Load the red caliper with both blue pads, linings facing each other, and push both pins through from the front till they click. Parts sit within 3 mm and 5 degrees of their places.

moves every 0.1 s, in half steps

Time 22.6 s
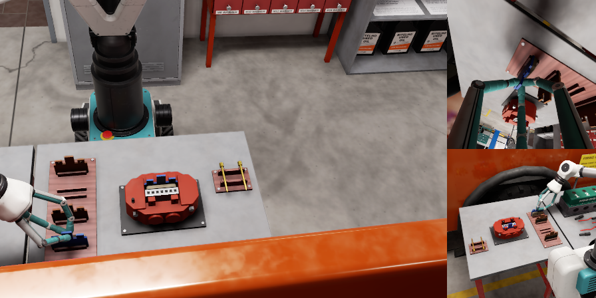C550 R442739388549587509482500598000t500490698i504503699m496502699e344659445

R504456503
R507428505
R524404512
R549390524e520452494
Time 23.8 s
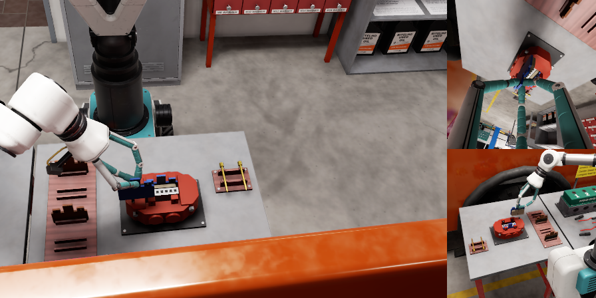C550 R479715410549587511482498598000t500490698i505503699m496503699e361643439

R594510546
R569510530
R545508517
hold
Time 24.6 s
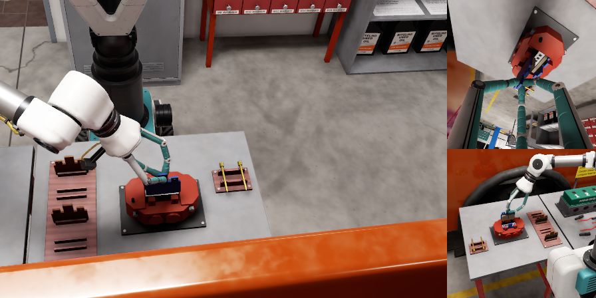C550 R491718415549587511482498598000t500490698i505503699m496503699e372642435

R503512501505498506500
R504520498506498508500
R503522496
R501522497
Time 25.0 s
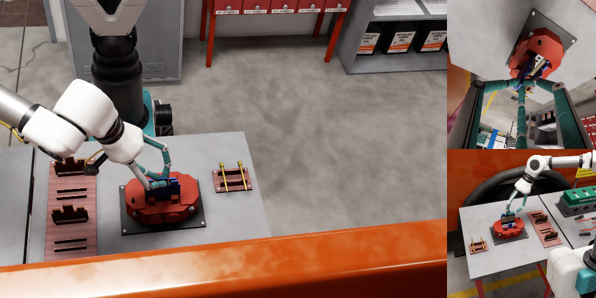C550 R491721414546588514481494598000t500490698i505503699m496503699e374643434

R502524499
R503530501
R501536502
R501540502
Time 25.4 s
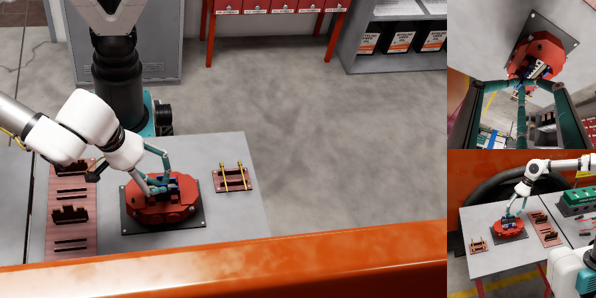C550 R491727414545588514481494598000t500490698i505503699m496503699e375646433

R500540504
R500536504
R500526504
hold
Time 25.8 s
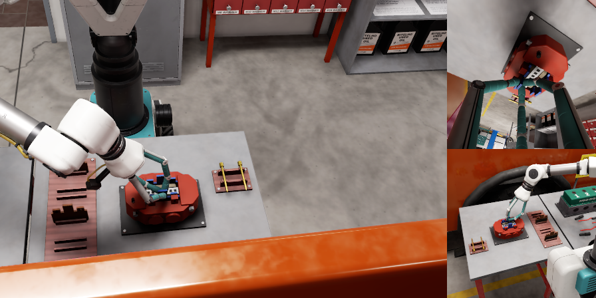C550 R491733414545588514481494598000t500490698i505503699m496503699e375649433

hold
hold
hold
R501498502t500506498i492495497m507495497
R501496502t500501500i500500501m500500501
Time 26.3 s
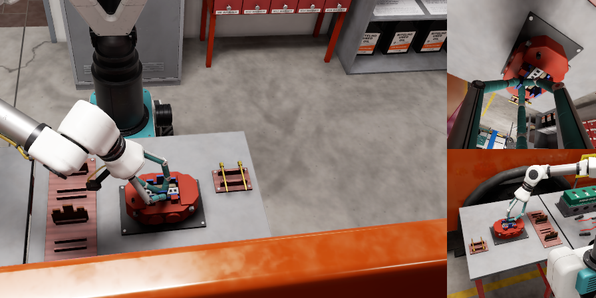C550 R491733414545588514481494598001t500490699i505503699m496503699e375650433

Rt500499500i501500500m499500500
R502494504t500499499i501500499m499500499
R501488502t500498499i501501499m498501499
R501478502t500498500i502501500
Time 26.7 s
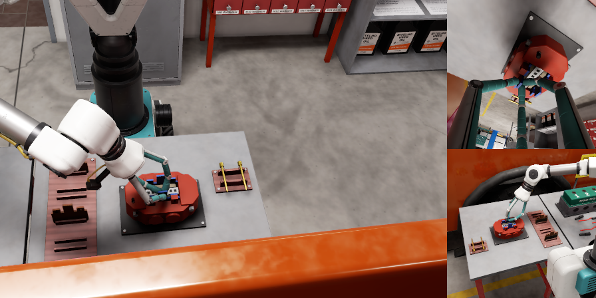C550 R491732414545588514481494598006t500487698i507504699m494504699e375649433

R501458502t500491501i510506500m489506500
R501440502t500486501i514508500m485508500
R502428504t500487500i513507500m486507500
R502424504t500495500e500462509
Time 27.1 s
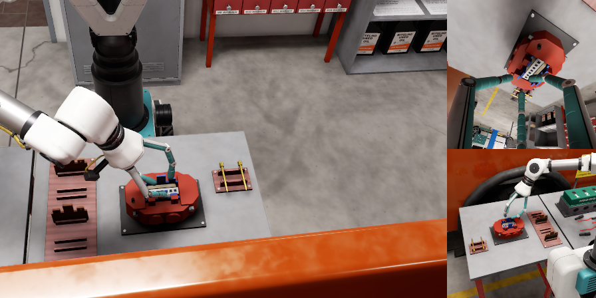C550 R491723414546588514481494598039t500472699i521513699m478513699e375646434

R502436504e502466508
R501454502e503476505
R501474502e501492502
Re502500499
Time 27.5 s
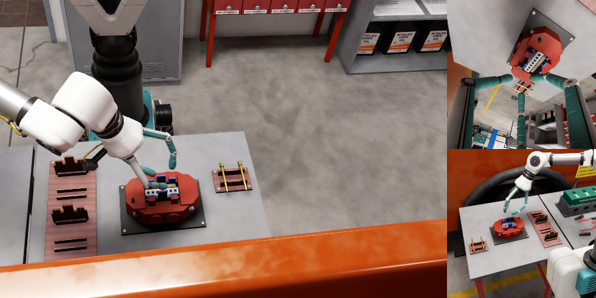C550 R491716414545588514481494598041t500473699i523513699m477513699e375640435

hold
R502496504
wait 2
Rt500496501i504502501m497502501
Rt500480505i518510505m482510505
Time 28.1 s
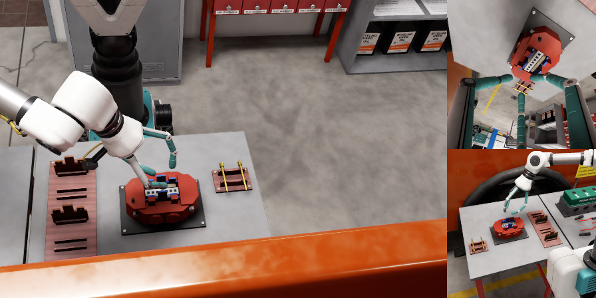C550 R491716415545588514481494598043t500472699i524514700m476514699e375640435

Rt500459505i539522505m462522505
Rt500445499i548528499m451528499
Rt500459496i539523495m461523495
Rt500477495
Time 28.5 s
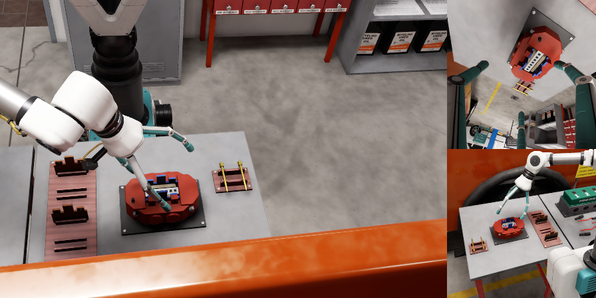C550 R491716415545588514481494598151t500418703i571541703m429541703e375640435

hold
hold
Rt500499500
R505498504t500506500i495497499m505497500
R508498507t500512500i490494499m509494500
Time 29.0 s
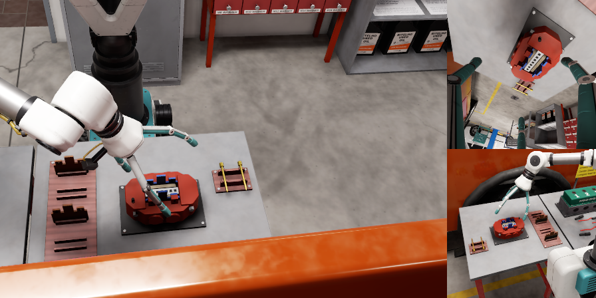C550 R491716414545588514481494598175t500404699i583548700m417548700e375640435

R518500513501504502500t500512500i491495500m510494500
R529502521504510503500t500512500i491495500m509495500
R541502531511522503500t500512500i490494500m510495500
R551504539518538504500t500512500i490494500m509495500
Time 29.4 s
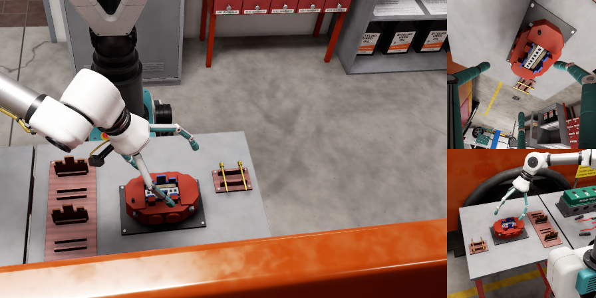C550 R495717417545588514486492599141t500424699i567539700m432539700e378639435

R562504547525554505500t500512500i490494500m509495500
R573506555532568506500t500512500i490494500m509494500
R580510560538576508500t500512500i490494500m509494500
R584514563539580507500t500512500i490494500m510494500
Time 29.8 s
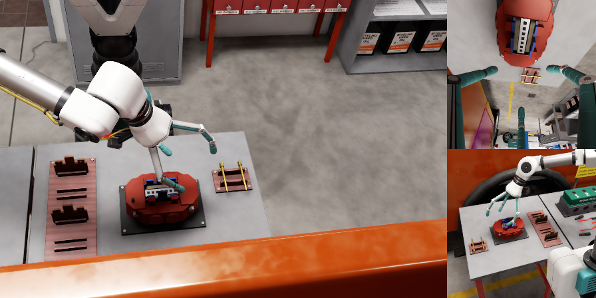C550 R505718425547587513519476595111t500441699i554531700m445532700e386634435

R583522561541580506500t500512500i490494500m510495500
R578532559541580506500t500512500i490494500m510495500
R570544554541578506500t500512491i490494500m510494500
R562554547541576506500t500512480i490494491m510494496
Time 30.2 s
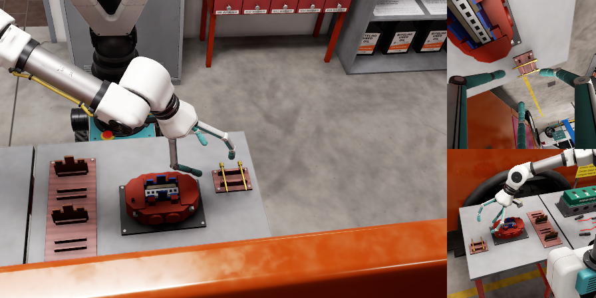C550 R519723434549586511558458569079t500458697i541523700m458524700e399629436

R552564541539574505500t500512471i489494481m510494485
R542572534539572505500t500510479i490494470m510494474
R534576527536568504500t500504490i492495478m510495474
R527578522533562503500t500502498i498499489m503499487
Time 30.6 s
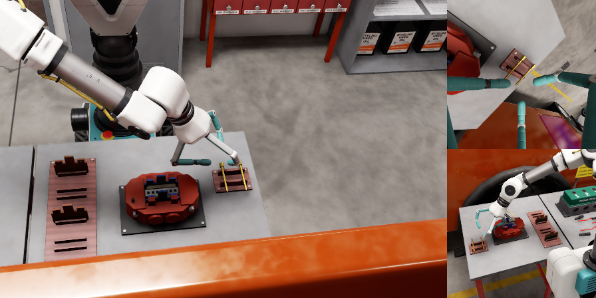C550 R526734439551586510580449530045t500472668i525514669m474515673e411628438

R520574517528548501500i498499498m502499495
R514566515519532502500t500502499i497499499m500500502
R512550510t500505498i493496498m504497500
R508534507t500500501i500500501m498501500
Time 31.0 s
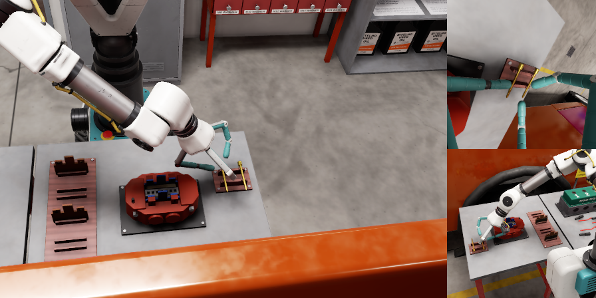C550 R529745442552585509585447505039t500475666i521512666m476514670e417632437

R505520506500502500500t500498501m501499497
Ri503502501m500500498
hold
R501500502
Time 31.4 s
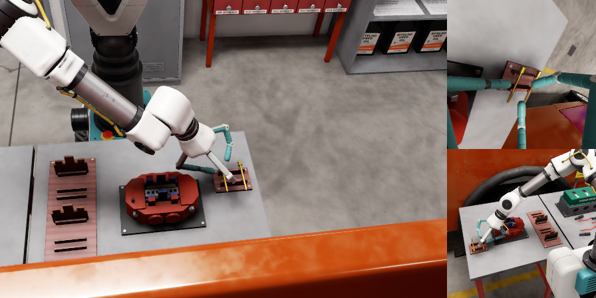C550 R530748442552585509585447504041t500473667i523513667m476514668e419634437

hold
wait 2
R501502502t500503500i498499500m502499500
R504506503t500505500i496497500m504497500
R504516503t500505500m504497500
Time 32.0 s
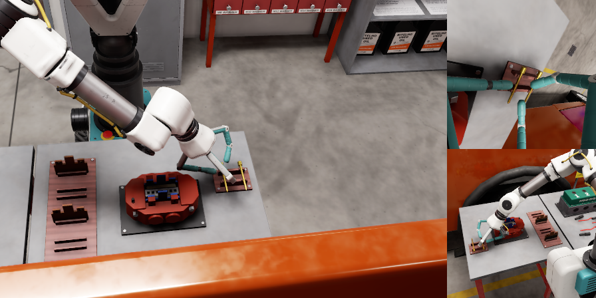C550 R530749442552585509585447504034t500477667i520511667m479512667e419634437

R505522502t500505500i496498500m504498500
R506526504t500505500i496498500m504498500
R508524503t500505500i496498500m504498500
R509520504t500505500i496498500m504498500
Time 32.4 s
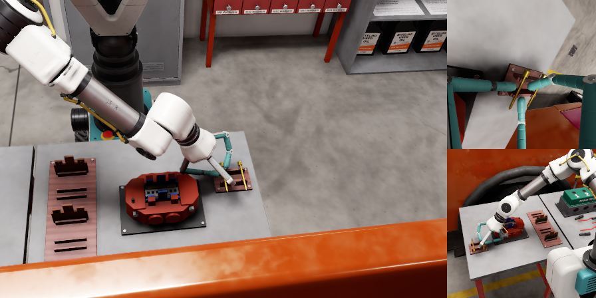C550 R531753442552585509585447504022t500484667i515509667m484509667e421637436

R508512503t500505500i496498500m504498500
R506506504t500505500i496498500m504498500
R504502503t500505500i496498500m504498500
Rt500505500i496498500m504497500
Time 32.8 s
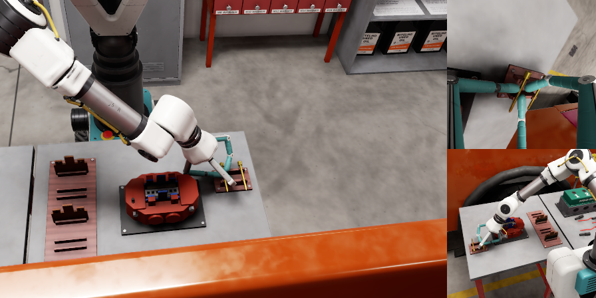C550 R532754442552585509585447504011t500490667i511507667m489507667e422638436

Rt500500501i496497500m504497500
Rt500499500i496497500m504497500
Ri496498501m504497500
Ri500500501m504497499
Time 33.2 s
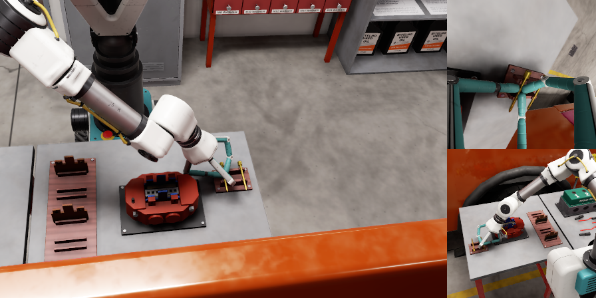C550 R532754442552585509585447504005t500489668i506504668m493505668e422638436

Ri501500500m505497500
Rm504497500
Rt500503499i496497498m502498498
Rt500505497i493496496m503497496
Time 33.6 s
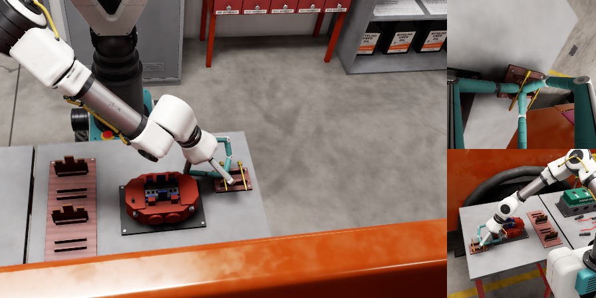C550 R532754442552585509585447504003t500489668i507504668m496504668e422638436

hold
Rt500504498i495497497m504496497
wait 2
R503488501
R499474503m503497499
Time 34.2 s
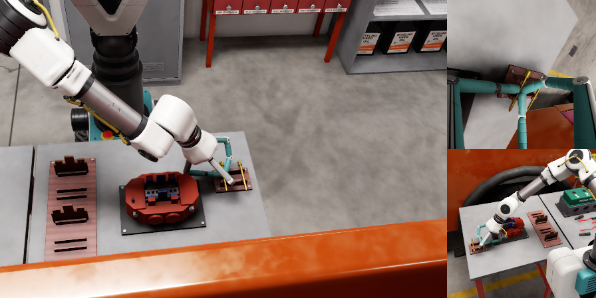C550 R532754442552585509585447504001t500491667i505503667m495504667e422638436

R487452509
R467434519
R437424530500498500500
R409428538
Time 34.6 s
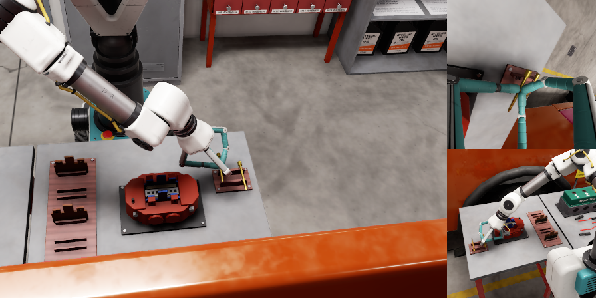C550 R527745444552585509585447504001t500490667i505503667m495504667e417630438

R383448531i495497497m503497497
R371474519
R375496501
R391510489
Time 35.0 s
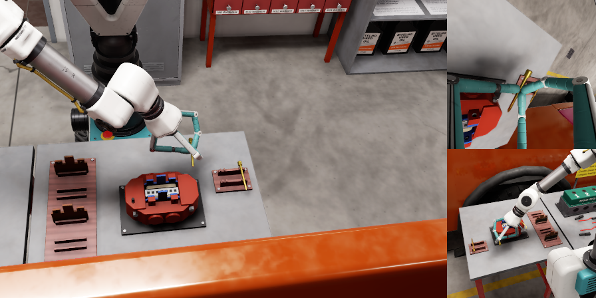C550 R508739448553585509585447505001t500490667i505503667m495504667e400621440

R420514485m504497498
R449516484
R475510490
hold
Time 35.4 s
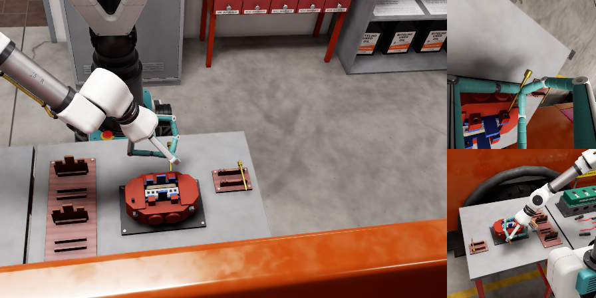C550 R497742445553585510585447505001t500490667i505503667m495504667e389624439

hold
hold
R504498495501494502500
R506498490501490502500
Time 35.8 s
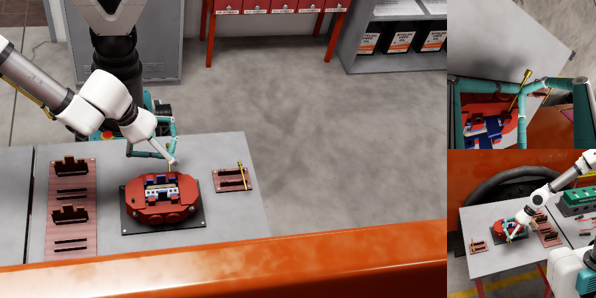C550 R496742445552585511585447506001t500490667i505503667m495504667e389624439

R506498486503490501500e477544482
R507498483502492499500
R506498481
R505498479
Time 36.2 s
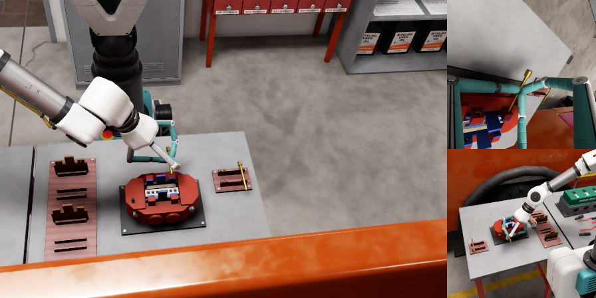C550 R497742442551585514584447509001t500490667i505503667m495504667e386629437

R506498477
R507496478
R506498486
hold
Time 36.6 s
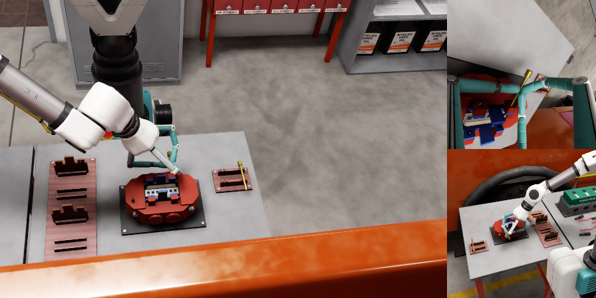C550 R498742438551585514584447509001t500490667i505503667m495504667e386631436

R502498499
hold
hold
Rt500502499i498498499m502499499
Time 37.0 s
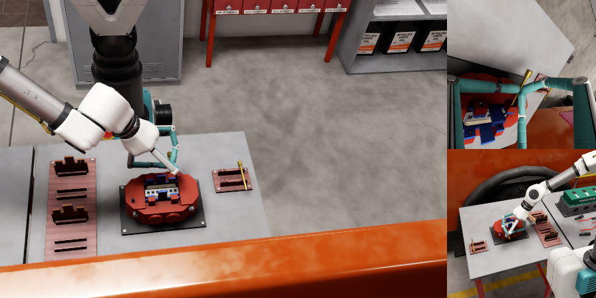C550 R498742438551585514584447509001t500490667i505503667m495504667e386632436

R502498499t500500499i499500500m501500500
Rt500499500i501500500m499500500
R501498502t500498500i502501500m498501500
R497498511t500498500
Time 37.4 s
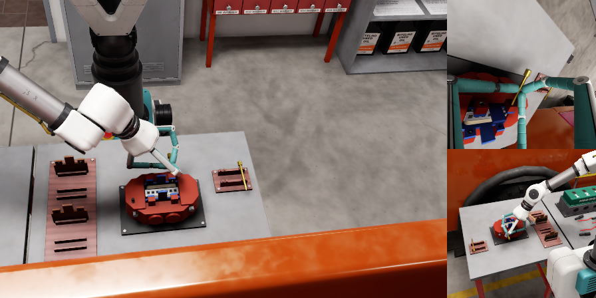C550 R498742438551585514584447509004t500489667i506503668m494504667e386632436

R492496524t500497500i502502500m498502500
R488498542494498496500t500492500i509505500m491505500
R487498558489496492500i510505500m490505500
R493496564486494489500
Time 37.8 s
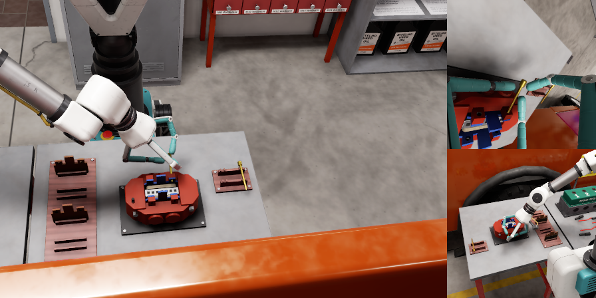C550 R496742443553584512583446511022t500481667i514508668m486509667e385629437

R501494563486494489500
R515494542489496492500
R524494521491498496500
R523496497
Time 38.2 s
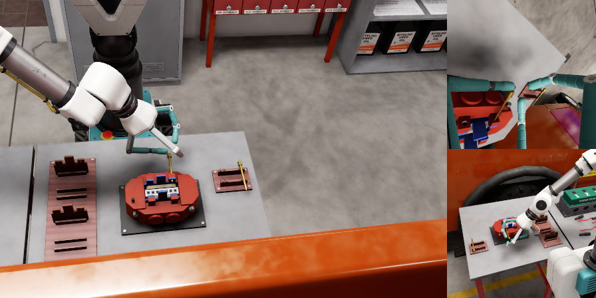C550 R498741450557582507580443517026t500480667i517509668m483510667e389623440

R518496482493500499500
R511496474493500499500
R509496469490500498500t500500501
R507496470490500498500
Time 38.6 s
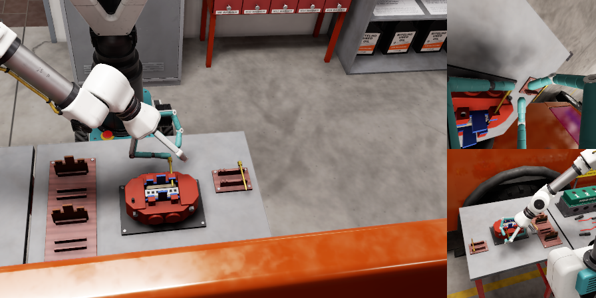C550 R500741446557582504580443519026t500480667i517509668m483510667e392622440

R507496470487500497500
R509494469487500497500
R509494466487500497500
R510494459490500498500
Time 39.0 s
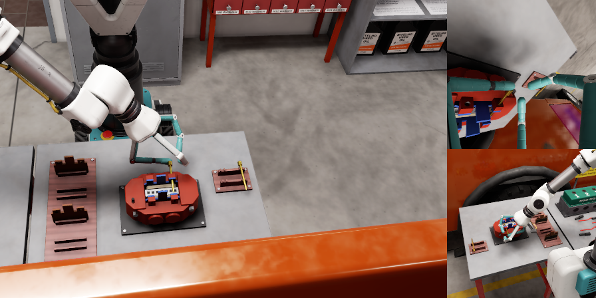C550 R501740441558581499579444523026t500480668i517509668m483510667e394620441

R508498460492500497500
R508496460
R509496461t500501499
R509496461
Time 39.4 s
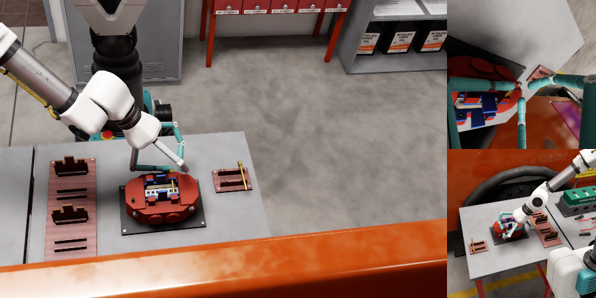C550 R502740436559581497579444524026t500480668i517509668m483510667e393621440

R509496466
R508496476
Rt500499501
hold
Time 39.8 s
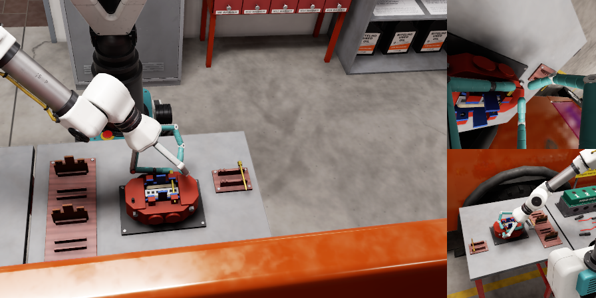C550 R502741434559581496579444524025t500482666i517509668m483510667e392623439

hold
R506492486t500492502i505503500m495503500
R505490497t500488502i506504500m493504500
R513488516500496500500t500487502m495503500
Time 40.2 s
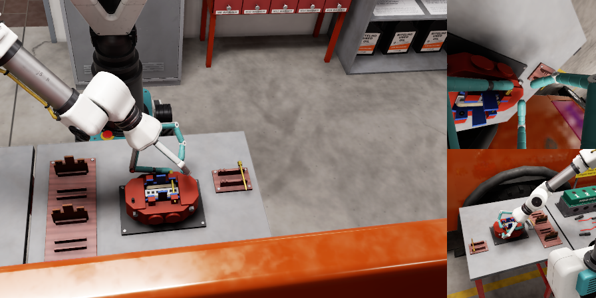C550 R502740434559581496579443523035t500478667i521512668m479513667e393622440

R524486533501496502500t500489501
R556484539507496505500t500492501
R592484538513498507500t500497501e564520489
R618492529515498508500t500502500e583544482
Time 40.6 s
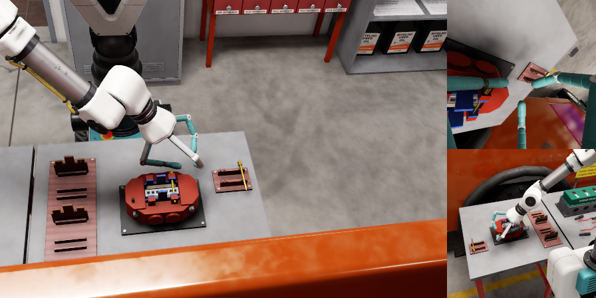C550 R509738439557582498580444523044t500469668i523513668m477514667e401619441

R628504522515500508500t500504499
R625522519515500508500
R617534518515500508500
R601544518512500505500
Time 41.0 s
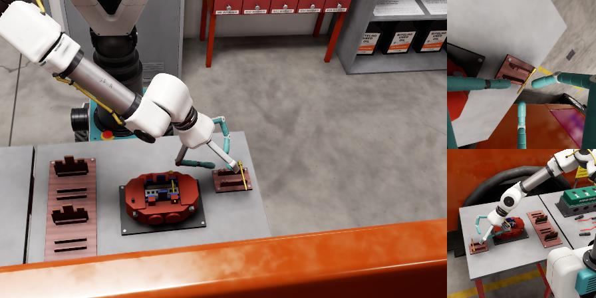C550 R531742442553585507583447518041t500472667i523513668m477514667e417628439

R584544515509500504500
R562534511
R542524508
R522512504
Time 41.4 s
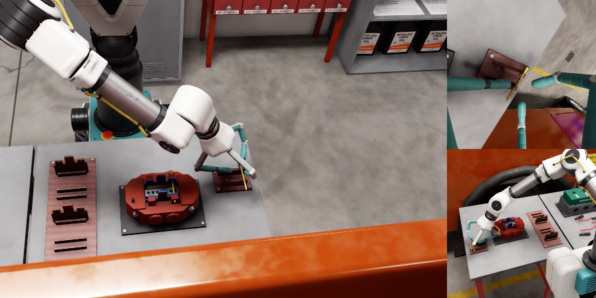C550 R541748444551585510584448516041t500472667i523513668m477514667e428637439

hold
R504500503
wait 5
R499500503
hold
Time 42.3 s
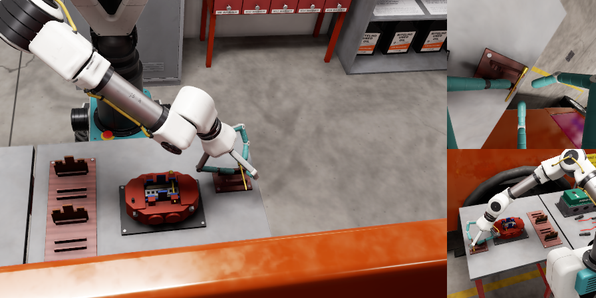C550 R542748444552585510584447516041t500472667i523513668m477514667e429637439

hold
R501498502
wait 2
R503502501t500505500i495497499m504497500
R503506501
R504514503502500499500t500505500i495497500m504497500
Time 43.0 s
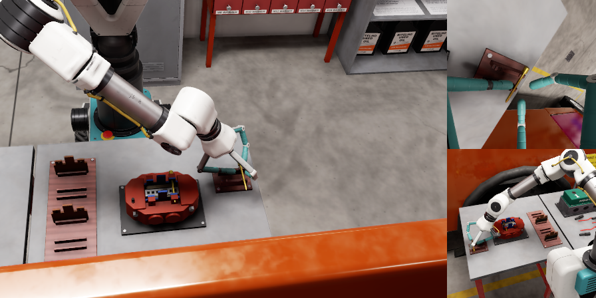C550 R542749444552585510584447516032t500477667i519511667m480511667e429638439

R505520504t500505500i496498500m504498500
R506524504t500505500i496498500m504498500
R508522503t500505500i496498500m504498500
R508518503t500505500i496498500m504498500
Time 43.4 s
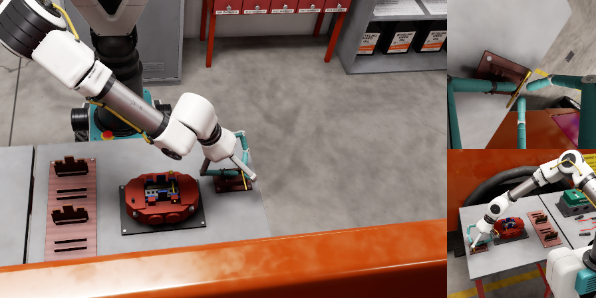C550 R543752444552585510583447515021t500483667i514508667m485509667e430641438

R508514503t500505500i496498500m504498500
Rt500505500i496497500m504498500
R504502503t500505500i496497500m504498500
Rt500505500i496498500m504497500
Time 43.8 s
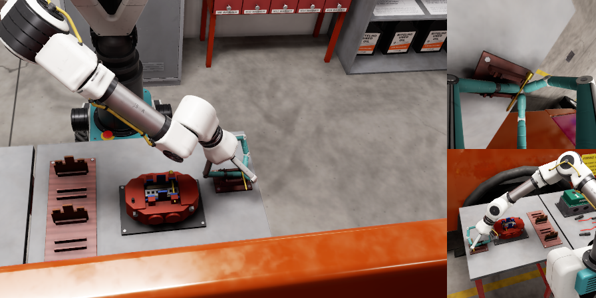C550 R544754444552585510583447515008t500490667i509505667m490506667e431643438

Rt500499500i496498500m504497500
Rt500499500i496497500m504497500
Ri496497500m504497500
Ri496497500m504497500
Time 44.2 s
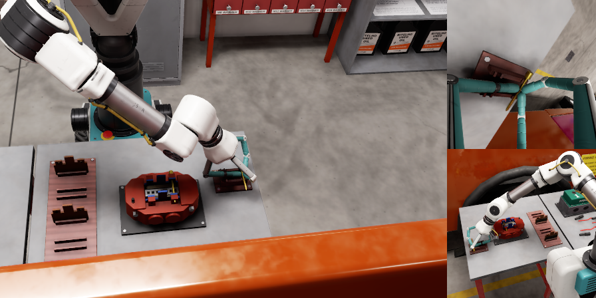C550 R544754444552585510583447516003t500489668i505504668m494504668e431642438

Rt500502498i498498498m502499498
Rt500505497i496497496m504498496
hold
hold
R501488502
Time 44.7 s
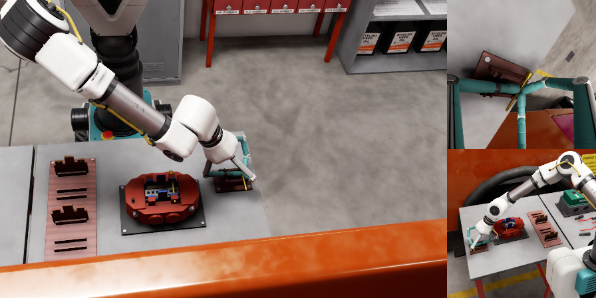C550 R544754444552585510583447516002t500490666i505503667m494503667e431642438

R497476504
R484454508499500498500
R462438513500500496500
R430430521502500490500
